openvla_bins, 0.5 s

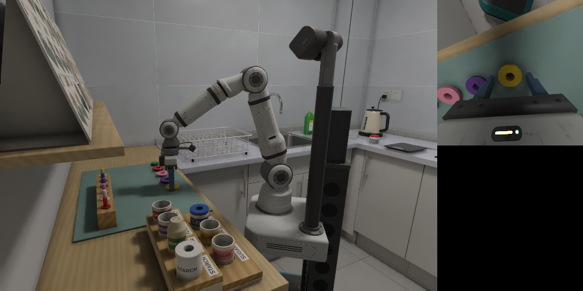R -191 152 1031, -1 97 24, 19 23 -95, 70. Base. Camera 435, 0 -97 -24

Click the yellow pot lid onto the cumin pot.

128 133 129 128 128 128 105 128 128 128
